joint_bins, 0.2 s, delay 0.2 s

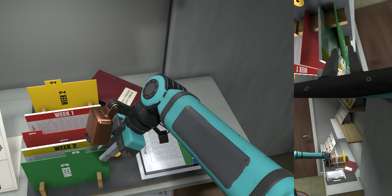R joints 31 -6 113 42 71 -93, 604 -159 950, 42 49 -76, -75 66 0, 20. Base. Camera 294 136 1572, 38 -59 -71, -81 -58 5

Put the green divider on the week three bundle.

129 127 127 128 129 128 0 128 128 128
